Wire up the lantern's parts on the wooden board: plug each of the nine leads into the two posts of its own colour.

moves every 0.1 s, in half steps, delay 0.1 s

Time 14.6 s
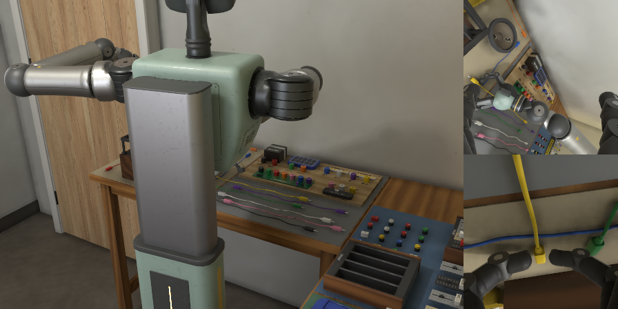C524 R474713681449584521449490414016t500482629i523600632m500516631r477599632e555606624 L445628692570558542558420515126t500576645i523398630m500426647r477398630e341594608

R500508498i500505496
R502498498i500505495
hold
R499496496i500502497
Ri500499500
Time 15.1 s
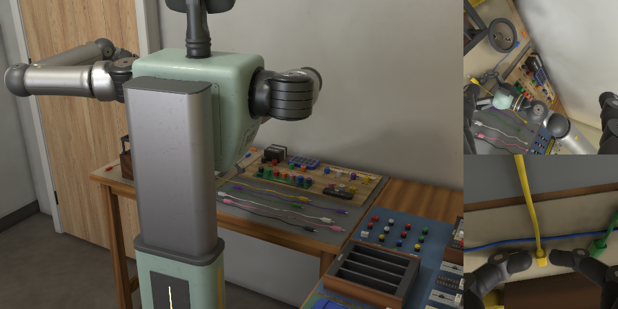C524 R474713681449584520449490414016t500482629i523604627m500516631r477599632e555606624 L445629692570558542558420515126t500576645i523398630m500426647r477398630e341594608

Ri500499501
Ri500499502
Ri500500501m500499500r500503497
R502500498t500504500m500496500
Rt500505500m500495500
Rm500495500
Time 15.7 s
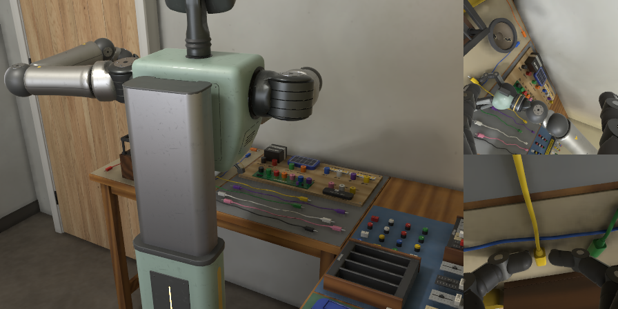C524 R474713681449584521449490414012t500484629i523603629m500514631r477599633e555606624 L445628692570558542558420515126t500576645i523398630m500426647r477398630e341594608

Rt500504500m500495500
Rt500502499i500499501m500494497
R500500498t500508495i500496503m500485491r500501499
Rt500514490i500493506m500477483r500498502
Rt500515490m500477483r500495504
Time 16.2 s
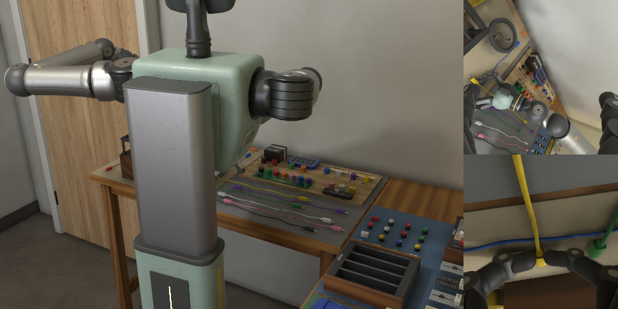C524 R474713681449584521449490414006t500486629i523602630m500510630r477598634e555606624 L445628692570558542558420515126t500576645i523398630m500426647r477398630e341594608

R502500498i500494505m500476483r500495504
Rt500515490i500494505r500495504
R502500498502502500500i500494505r500496503
Rt500516490i500494505r500497502
Rt500513492i500495504m500480486r500499500
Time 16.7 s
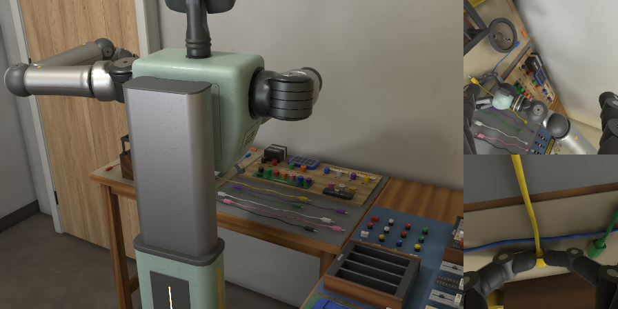C524 R474713681449584521449490415006t500486629i523600631m500510631r477591639e555606624 L445628692570558542558420515126t500576645i523398630m500426647r477398630e341594608

R500498498t500506496i500499501m500491494r500506496
R500500498t500499499i500502498m500502499r500511491
R500502498t500497500m500505500r500510492
Rt500496500i500502498m500506500r500508493
Ri500504496
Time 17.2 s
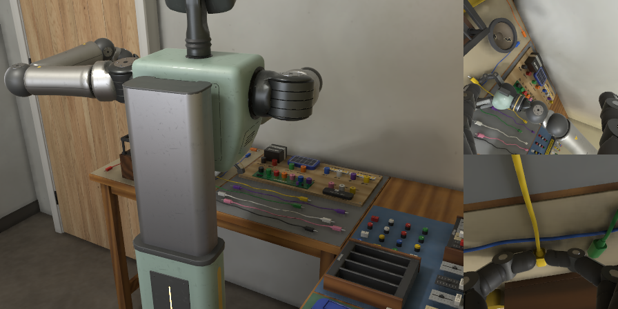C524 R474713682449584521449490415010t500485629i523601631m500513631r477599632e555606624 L445628692570558542558420515126t500576645i523398630m500426647r477398630e341594608

Rm500502500
Rt500499500i500505495m500499500
Rt500502500i500503496m500499500
R499502496t500505500i500502498m500496500
Rm500495500
R500502498t500504500m500495500
